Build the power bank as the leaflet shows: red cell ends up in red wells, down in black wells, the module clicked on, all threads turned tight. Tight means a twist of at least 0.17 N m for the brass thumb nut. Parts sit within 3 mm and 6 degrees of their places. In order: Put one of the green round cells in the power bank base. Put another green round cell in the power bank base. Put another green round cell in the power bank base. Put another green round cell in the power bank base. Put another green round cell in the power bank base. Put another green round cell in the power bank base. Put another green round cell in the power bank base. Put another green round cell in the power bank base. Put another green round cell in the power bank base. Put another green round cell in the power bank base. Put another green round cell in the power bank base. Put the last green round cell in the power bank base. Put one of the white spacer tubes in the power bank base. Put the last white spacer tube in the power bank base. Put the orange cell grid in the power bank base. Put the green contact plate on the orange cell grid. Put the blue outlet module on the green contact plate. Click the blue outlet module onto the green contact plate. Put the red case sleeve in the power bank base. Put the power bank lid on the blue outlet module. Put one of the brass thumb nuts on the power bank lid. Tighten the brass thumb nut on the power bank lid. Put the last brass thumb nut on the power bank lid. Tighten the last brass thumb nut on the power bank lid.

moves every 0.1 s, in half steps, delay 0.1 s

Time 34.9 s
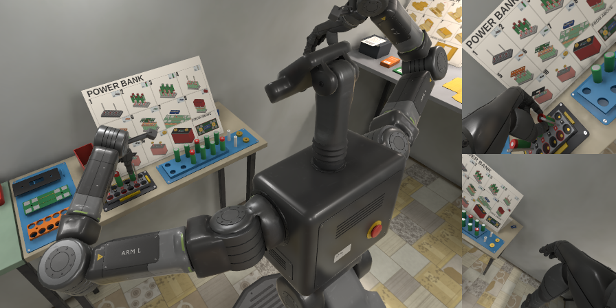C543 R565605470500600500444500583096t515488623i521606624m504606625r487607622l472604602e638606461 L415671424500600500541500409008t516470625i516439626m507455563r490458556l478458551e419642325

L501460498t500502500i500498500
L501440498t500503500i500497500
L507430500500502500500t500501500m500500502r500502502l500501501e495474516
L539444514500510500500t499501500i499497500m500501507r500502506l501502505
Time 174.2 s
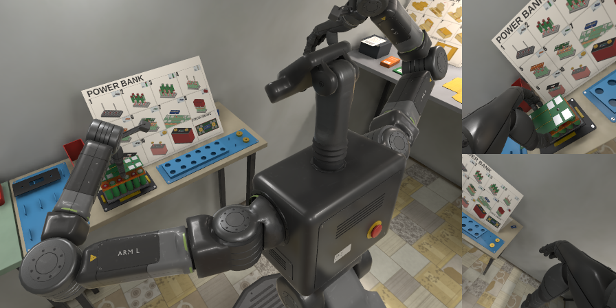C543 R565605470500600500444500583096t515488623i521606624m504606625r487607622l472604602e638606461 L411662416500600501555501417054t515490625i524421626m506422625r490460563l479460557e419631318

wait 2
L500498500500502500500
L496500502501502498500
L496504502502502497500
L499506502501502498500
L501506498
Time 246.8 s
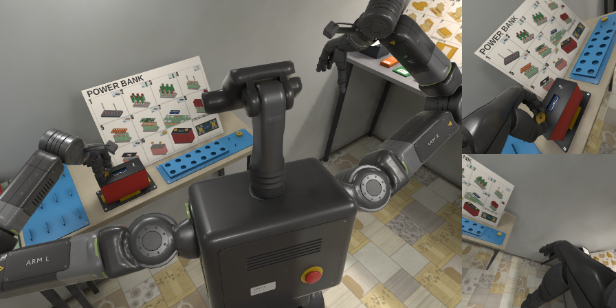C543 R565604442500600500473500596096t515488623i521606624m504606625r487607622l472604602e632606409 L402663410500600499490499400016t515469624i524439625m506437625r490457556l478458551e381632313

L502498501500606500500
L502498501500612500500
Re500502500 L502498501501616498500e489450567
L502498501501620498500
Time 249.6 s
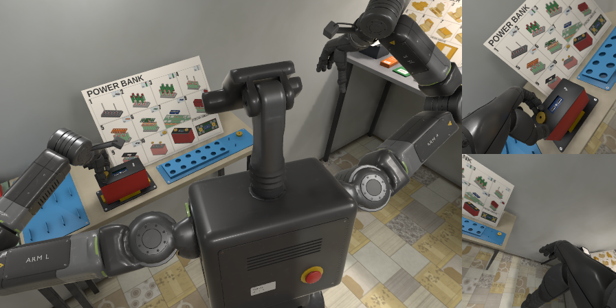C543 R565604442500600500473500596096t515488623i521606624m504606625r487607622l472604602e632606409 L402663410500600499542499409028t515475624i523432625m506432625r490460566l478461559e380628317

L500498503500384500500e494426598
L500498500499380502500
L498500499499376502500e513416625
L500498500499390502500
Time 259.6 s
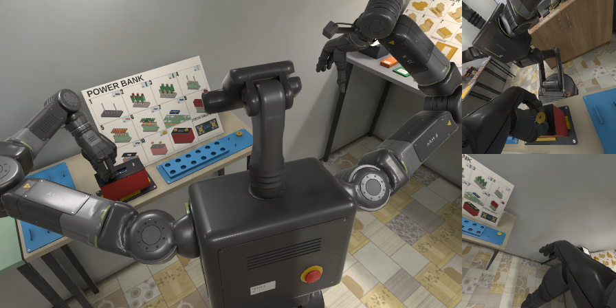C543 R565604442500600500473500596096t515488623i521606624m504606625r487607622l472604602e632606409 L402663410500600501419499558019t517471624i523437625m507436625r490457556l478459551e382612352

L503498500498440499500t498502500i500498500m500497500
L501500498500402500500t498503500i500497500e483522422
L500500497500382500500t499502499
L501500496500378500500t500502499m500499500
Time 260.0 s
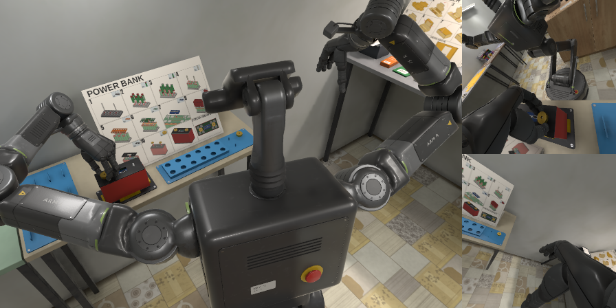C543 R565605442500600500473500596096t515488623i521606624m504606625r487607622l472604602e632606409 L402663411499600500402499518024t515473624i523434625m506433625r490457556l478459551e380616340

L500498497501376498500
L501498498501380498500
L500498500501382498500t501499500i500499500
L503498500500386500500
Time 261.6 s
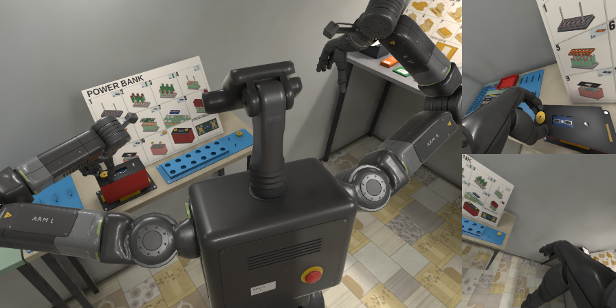C543 R565604442500600500473500596096t515488623i521606624m504606625r487607622l472604602e632606409 L402663410501600501598500481027t515474624i523432625m506432625r490459562l478460556e381610343

Ll500500501
Lt501501500r500501501
Lr500501501l500501501
Lt500497500i500501500m500502500r500501502l501501502
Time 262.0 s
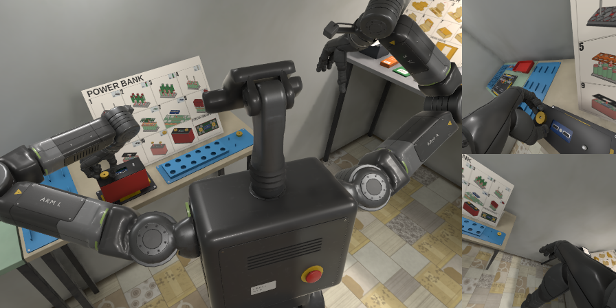C543 R565604442500600500473500596096t515488623i521606624m504606625r487607622l472604602e632606409 L402663410499600500600501497028t515475624i523432625m506432625r490459564l478460557e382609346

L498500499t500495500i500503500m500504500
Lt500495500m500504500
Lt500496500i500503500m500504500r500500501l500500501
L500500497500504500500i500503500m500503500
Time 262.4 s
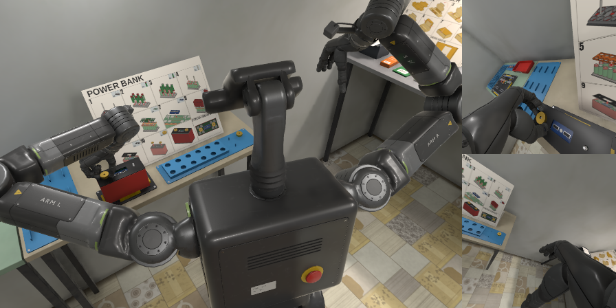C543 R566604442500600500473500596096t515488623i521606624m504606625r487607622l472604602e632606409 L402663410499600500600501497021t515471625i523435625m506436625r490460566l479461559e382609346

L500500497500540497500t501486496i499505499m499506498r500500499l500500499
L498500499500586497500t503470488i498512496m499513494r500500497l500500497
L500500497500614500500t504465483i498516494m499516492l501500497
L500500497502620501500t502470487i498514495m500513494r500500497l501499497
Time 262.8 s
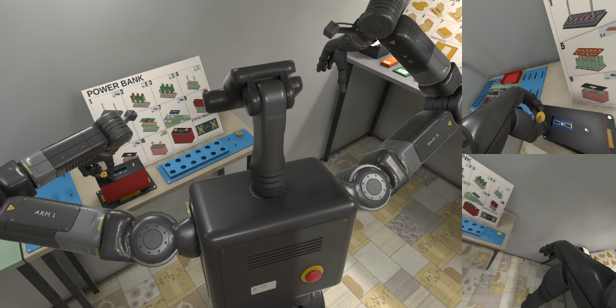C543 R566604442500600500473500596096t515488623i521606624m504606625r487607622l472604602e632606409 L402663410501600499588499452015t517467624i523436625m505438624r490460564l479461557e379617332

L498498499502618501500t500475490i499513496m500511495r500500497
L499498502502614501500t499477491i498512496m500511496l501500498
L499498502502610501500t499479492m500510496r500500497l500500498
L499498502501608498500t498484494i498508497m500507497l500500498
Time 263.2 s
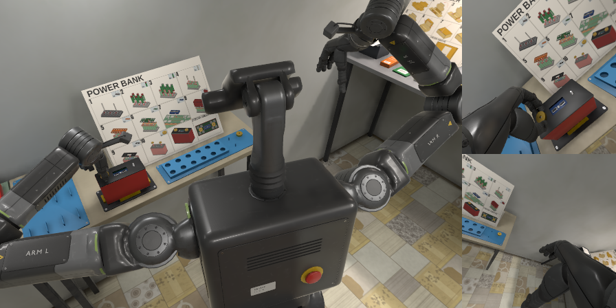C543 R565604442500600500473500596096t515488623i521606624m504606625r487607622l472604602e632606409 L402663410500600499528499404015t517467624i523437625m505438624r490460561l479460555e380630314

L499498502501606498500t497489496i499506498m501505498r500499497l500500498
L502498501501606498500t497488496r500499497l500499498
L502498501502608501500t498482494i499509498m500508497
L502498501502612501500t499477492i499511497m500510496r499499498
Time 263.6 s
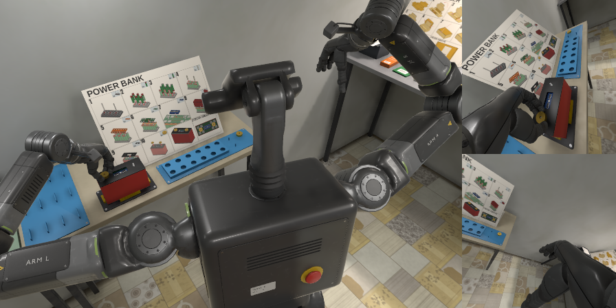C543 R565604442500600500473500596096t515488623i521606624m504606625r487607622l472604602e632606409 L402663410500600499458500409016t516468624i524437625m506438625r490459557l479459552e380630314

Re498500499 L502500501500616500500t500475490i498512496m500511495l500499499e488452566
L502498501500618500500t500479493i498510497m500509496r500499499
L503498500500620500500t499484495i498506498m500507498r500498499
L503498500500622500500t499483494i499507497m500508497e503444605
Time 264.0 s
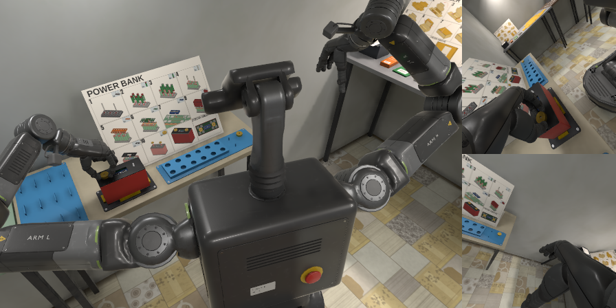C543 R565604442500600500473500596096t515488623i521606624m504606625r487607622l472604602e632606409 L402663410500600500406500467016t516468624i524437625m506438625r490458556l478458551e379620329

L503498500500622500500t499484495i499507498
L503498500500622500500m500507497
L504498498500614500500t499488497i499505499m500505498e519472594
L504498498499578502500t499496499i499502499m500502499
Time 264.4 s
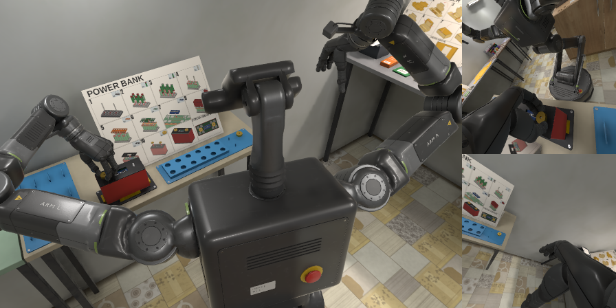C543 R565604442500600500473500596096t515488623i521606624m504606625r487607622l472604602e632606409 L402663410501600501411500546016t516468624i524437625m506438625r490457556l478458551e381613349

Lt499500500i500499500m500499500
L502500497499508502500t499501500i500499500m500498500
L502500497499494502500t499501500i500498500m500498500
L502500497499454502500t499502500i500498500m500497500
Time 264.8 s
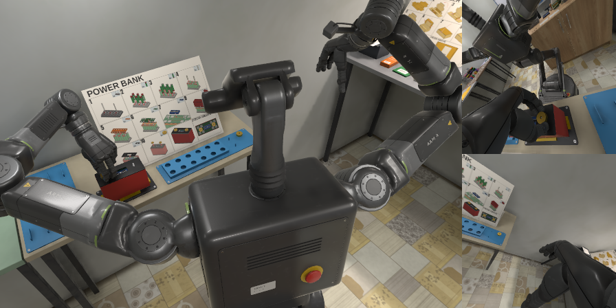C543 R565604442500600500473500596096t515488623i521606624m504606625r487607622l472604602e632606409 L402663410500600500418500557020t517471625i524435625m506436625r490457556l478458551e382612352

L500500497500410500500t499503499i500497500m500497500e485516431
L498500496500384500500t499502499i500499500
L499500494500380500500i500501500
L501498496500380500500
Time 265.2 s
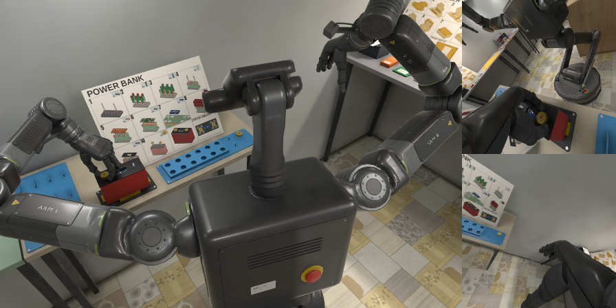C543 R565604442500600500473500596096t515488623i521606624m504606625r487607622l472604602e632606409 L402663410499600500400499492025t515473624i524434625m506433625r490457556l478458551e379617336

L500498497501378498500i500501500
L500500500501380498500
L500500500500382500500
L501498498500388500500i500499500m500499500
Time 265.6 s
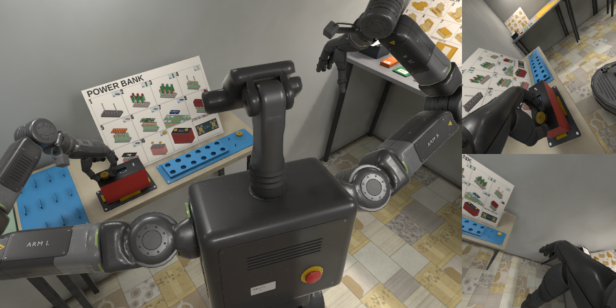C543 R565604442500600500473500596096t515488623i521606624m504606625r487607622l472604602e632606409 L402664410500600499437499422024t515473624i524435625m506433625r490457556l478458551e380628318

L501498498500390500500
L500498500502392501500e507522478
L502498501500394500500r500501501l500501501
L502498501500394500500i500499500r500501502l500500503
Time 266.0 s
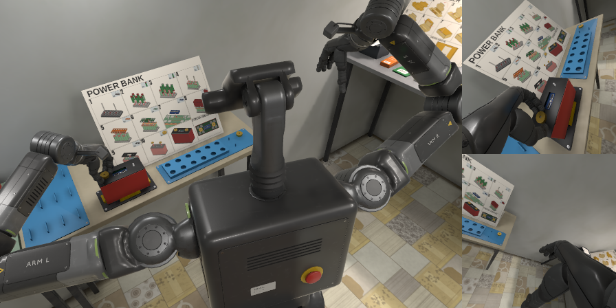C543 R565605442500600500473500596096t515488623i521606624m504606625r487607622l472604602e632607409 L402664409500600500506500400025t515473624i524434625m506432625r490457556l478458551e381632312

L500498503500392500500t500501500
Re500502500 L499500502502388501500r500501502l500500502e488438569
L499500502500384500500r500501502
L498498499500380500500t500501501i500499501r500502503l500500501
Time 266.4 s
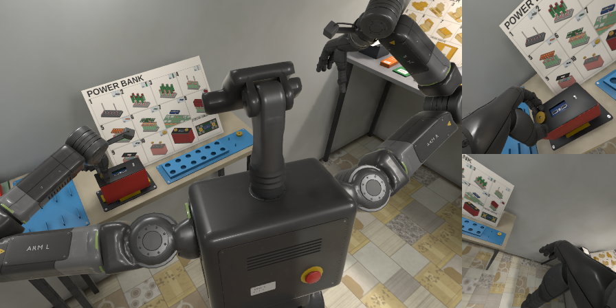C543 R565604442500600500473500596096t515488623i521606624m504606625r487607622l472604602e632606409 L402663410500600500573500431026t515474624i524433625m506432625r490459559l478459554e379622324

L500500500500380500500t500497500i499500500m500501500r500501507l501502505
L502498501499388502500t501491498i499504499m500504499r500500504l501502503e518432616
L500498500497428500500t501487497i499506498m500506498r500499499l501501499
L500498500497468500500t500503501i500498501m500498501r500500502l500500502
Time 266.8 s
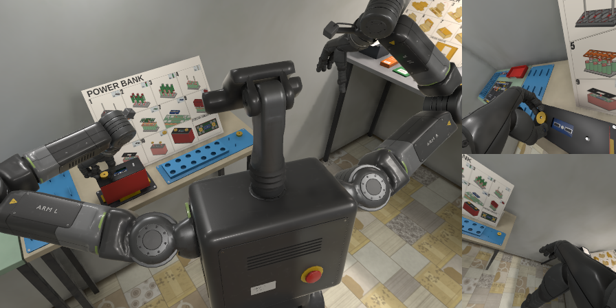C543 R566605442500600500473500596096t515488623i521606624m504606625r487607622l472604602e632607409 L402663410500600501600500494019t515470623i523436624m506435624r490459563l478461557e381609345

Lt500506501i501495501r500500502l500500502
Lt500507501m500495501r500500502l500501503
L500500497t500503500i500498500m500499500r500500502
hold
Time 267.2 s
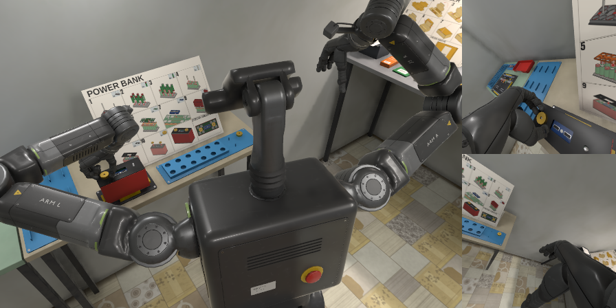C543 R565604442500600500473500596096t515488623i521606624m504606625r487607622l472604602e632607409 L402663410500600500600500497030t515476624i524431625m506431625r490460565l478461559e382609346

Lt500499500
L501500498
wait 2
Lt500499500
L502500501
hold
L500500500500508500500t500499501i500501500
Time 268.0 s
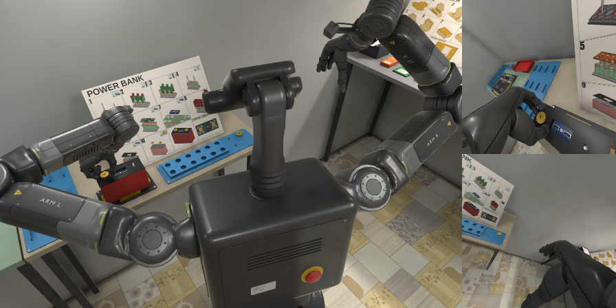C543 R565604442500600500473500596096t515488623i521606624m504606625r487607622l472604602e632607409 L402663410500600500600500497028t515474624i523431625m506432625r490460566l478461559e382609346

L498500499500546500500
L498500499500588500500
L500502497500614500500
L499502494502622501500t499501500
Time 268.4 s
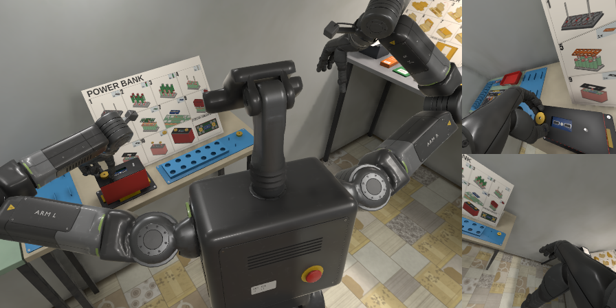C543 R566605442500600500473500596096t515488623i521606624m504606625r487607622l472604602e632607409 L402663410501600499587499451026t516473625i523432625m506432625r490460566l478461559e379617333

L498502496502620501500t498502500
L500502497502616501500t498503500
L498502499502610501500t497503500
L498500499503608500500t497503500
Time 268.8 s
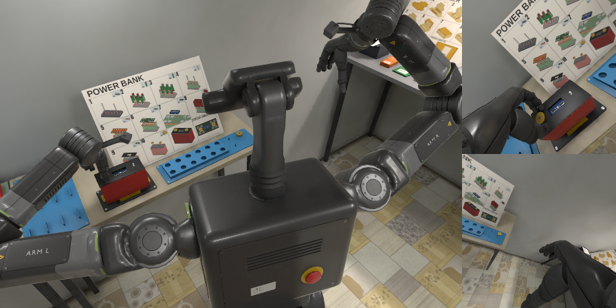C543 R565604442500600500473500596096t515488623i521606624m504606625r487607622l472604602e632607409 L403663410500600499526499404027t516474625i523432625m506432625r490460566l478461559e380630315

L497500500501606498500
L499502502501606498500t498502500
L499500502503610500500
L500500500503612500500
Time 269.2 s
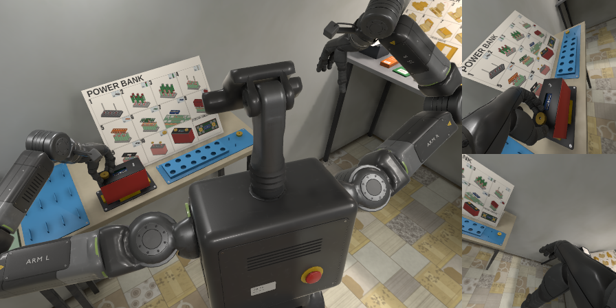C543 R565604442500600500473500596096t515488623i521606624m504606625r487607622l472604602e632607409 L402663410500600499456499410028t515475624i523432625m506432625r490460566l478461559e380630315

Re498500499 L499500502500616500500e489450564
L499500502500618500500t499501500
L497500500500618500500
L500500500500620497500t501500500
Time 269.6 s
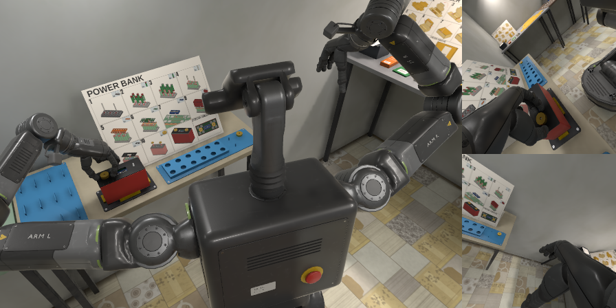C543 R565604442500600500473500596096t515488623i521606624m504606625r487607622l472604602e632607409 L402663410499600500405499469029t514476624i523432625m506432625r490460566l478461559e379620330

L502500501500622500500
L502500501500624500500t500499500
L503500500500612500500
L501500498498572499500e513486555
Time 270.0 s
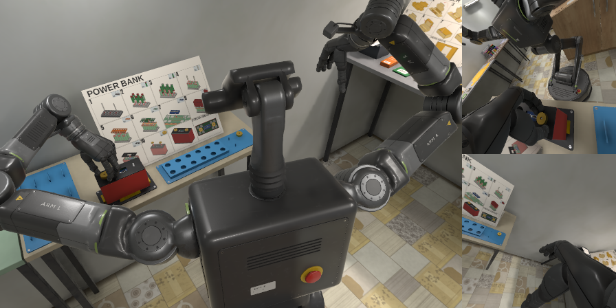C543 R565604442500600500473500596096t515488623i521606624m504606625r487607622l472604602e632607409 L402663410500600501412500547028t515475624i523432625m506432625r490460566l478461559e381614349

hold
hold
L500500497499490502500
L498500499499450502500
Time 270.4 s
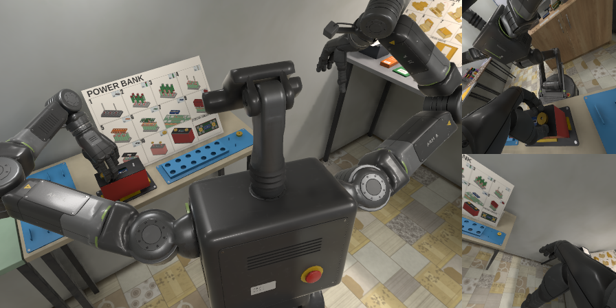C543 R565604442500600500473500596096t515488623i521606624m504606625r487607622l472604602e632607409 L402663410500600500418500557028t515475624i523432625m506432625r490460566l478461559e382613352

L498500499500406500500e484520428
L498500496500382500500
L499500494500376500500
L498500496500376500500t502501500
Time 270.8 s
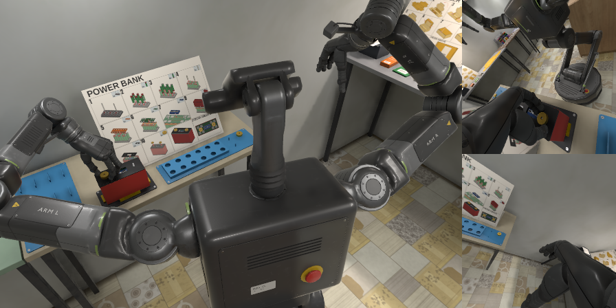C543 R565604442500600500473500596096t515488623i521606624m504606625r487607622l472604602e632607409 L402663410499600500400499492027t513474624i523432625m506432625r490460566l478461559e379618336

L500500497501376498500
L501500498501380498500
L500500500503382500500t502500500i500499500
L500500500502386501500
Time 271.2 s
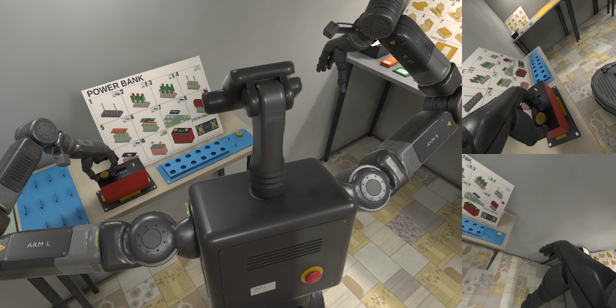C543 R565604442500600500473500596096t515488623i521606624m504606625r487607622l472604602e632607409 L402663410500600499438499422028t514475624i524432625m506432625r490460566l478461559e380628318

L500500500500388500500
L503500500501392498500
L500500500503392500500
L498500499502392501500t499500500
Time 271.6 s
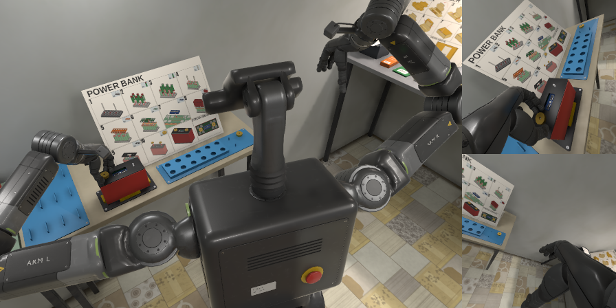C543 R566604442500600500473500596096t515488623i521606624m504606625r487607622l472604602e632607409 L402663410500600499507499400028t516475624i524432625m506432625r490460566l478461559e381631312

L499500502502392501500
Re500502500 L500500503500388500500i500500501m500499501e486444575
L502500501500384500500
L500500500499378502500
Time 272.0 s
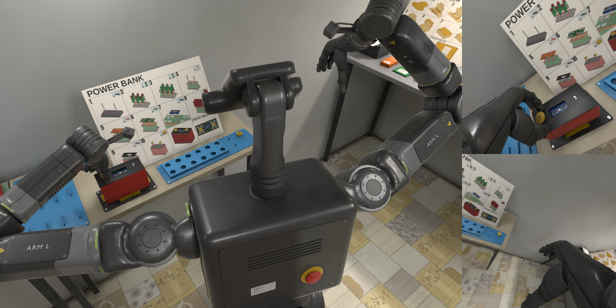C543 R565604442500600500473500596096t515488623i521606624m504606625r487607622l472604602e632607409 L402663410501600500574499432028t515475624i524432626m506431626r490460566l478461559e379622325

L500502500499378502500e512420627
L500502500499392502500
L500500497499434502500m500501500
L500500497499472502500i500499500
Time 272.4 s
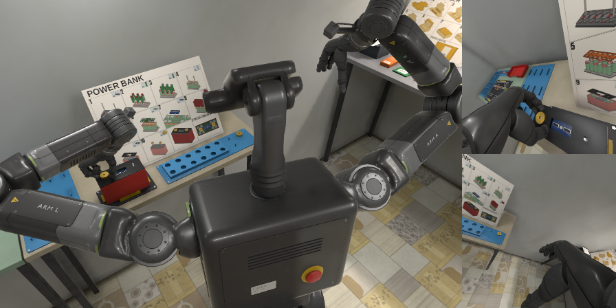C543 R566605442500600500473500596096t515488623i521606624m504606625r487607622l472604602e631607410 L402663410500600500600500494028t515475624i524432626m506431626r490460566l478461559e381610345

hold
hold
Li500502500m500502500
Lt500496500i500506500m500506500
hold
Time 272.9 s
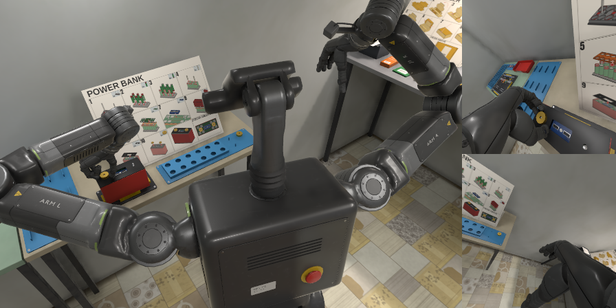C543 R565604442500600500473500596096t515488623i521606624m504606625r487607622l472604602e631607410 L402663410500600500600500497027t515475624i524433626m506433626r490460566l478461559e381610346

L501500498500508500500t500496500
L501502498501546498500t500496500m500500499
L501502498500590497500t501487497i499508498m499508497r500500498l501499499
L501502498500616497500t502478492i498513495m499513494r500500497l501499497
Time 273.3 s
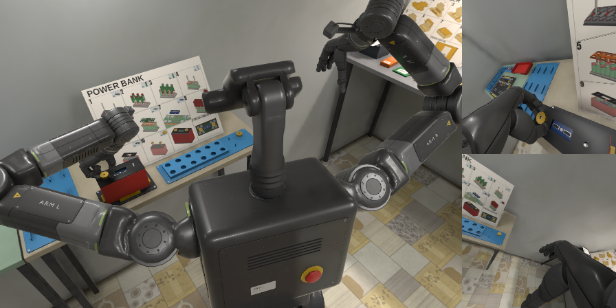C543 R565605442500600500473500596096t515488623i521606624m504606625r487607622l472604602e631607410 L402663410500600500598500479019t516471624i524437626m506436625r490460566l478461559e380614338

L500502497500622500500t502476490i498515494m499514494
L501500498502618501500t500484494i499510496m500509496r500500497l501500497
L501500498502616501500t500483494r500500497
L501500498503612500500t500481493i498510497m500510496l500500498
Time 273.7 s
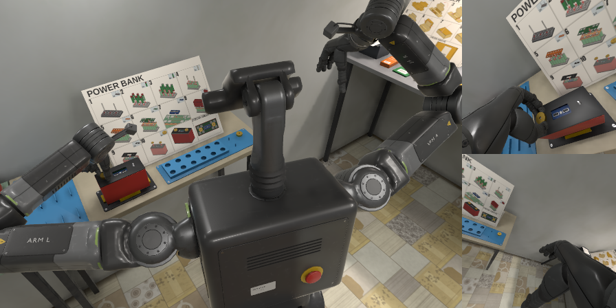C543 R565604442500600500473500596096t515488623i521606624m504606625r487607622l472604602e632607410 L402664410500600499553499415016t516469624i524439625m506438625r490460563l479460556e380628317

L501500498501608498500r500500497l500500498
L500500500501608498500l500500498
L500500500500608500500t500482494i499509497m500509496r500500497l500499498
L500500500501608498500
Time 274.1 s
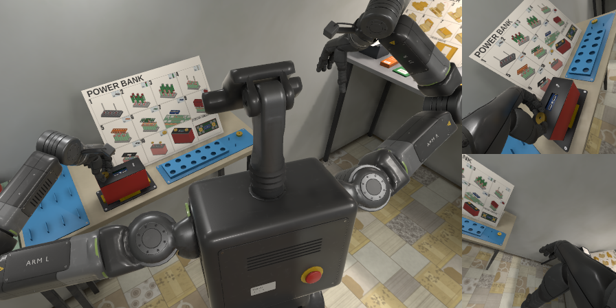C543 R565604442500600500473500596096t515488623i521606624m504606625r487607622l472604602e631607410 L402664410500600499482499402016t516469624i523439625m506438625r490460560l479460553e381631313

L500500500501612498500t500482494r500499498l500499498
Re498500499 L502500501501616498500e488456566
L502500501500618500500t500484495i498508498m499508497l500499499
L502500501502622501500t499483495r499499499
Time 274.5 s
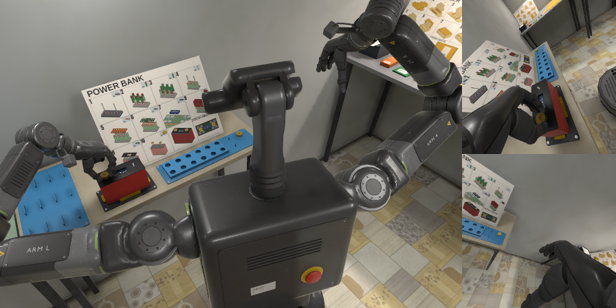C543 R565604442500600500473500596096t515488623i521606624m504606625r487607622l472604602e631607410 L402664410500600500419500441016t516470624i524440625m506438625r491459557l479459551e379623325

L502500501500622500500t499486495i499506498m500507497e503448605
L502500501500622500500t499484495i499507498r499499499
L502500501500622500500r500499499
L502500501500610500500t499488497i499505499m500505499e519472592
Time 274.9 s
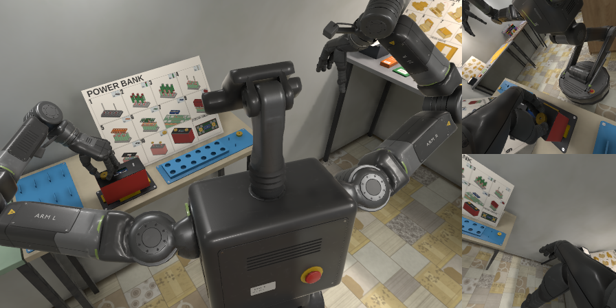C543 R565604442500600500473500596096t515488623i521606624m504606625r487607622l472604602e631607410 L402664410500600500402500520016t516470624i524440625m506439625r490458557l478458551e380615345

L503500500500572500500t500496499i500501499m500501499
L503500500499530502500t500501500i500499500m499499500r500501500
Lt499501500i500499500
L503500500500498500500t499502500i500498500m500498500
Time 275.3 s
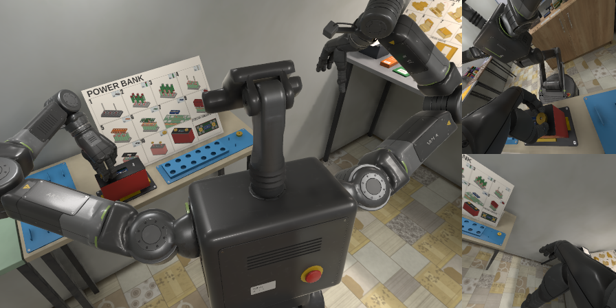C543 R565605442500600500473500596096t515488623i521606624m504606625r487607622l472604602e632607409 L402663410500600500419500558019t517472624i524438625m506438625r490458556l478458551e382612352

L502500501500482500500t499502500i500497500m500497500
L500500500500468500500t499503500i500496500m500496500
L498500499500460500500t498503500
L500500497502458501500i500499500
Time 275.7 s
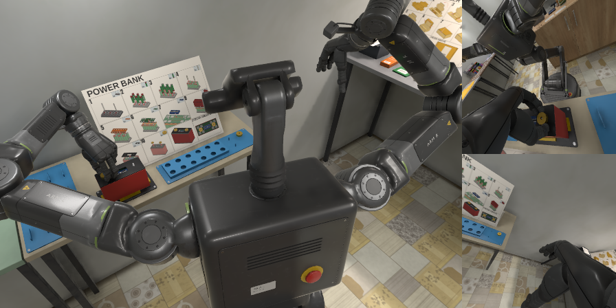C543 R565605442500600500473500596096t515488623i521606624m504606625r487607622l472604602e632607409 L402663410500600500412500547025t516474624i524435625m506434625r490459556l478458551e381614349

L500500497502458501500
L500500497500452500500
L498500499500424500500e492516434
L498500499500398500500t501501500
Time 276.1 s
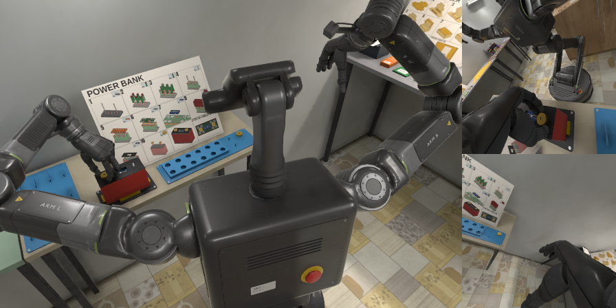C543 R565604442500600500473500596096t515488623i521606624m504606625r487607622l472604602e632607409 L402664410500600500402500518027t514476624i524435625m506433625r490459556l478458551e380616341

L498500499502380501500
L500500497503376500500
L500500500503378500500t501499500
L500500500501382498500t500498500i500498501
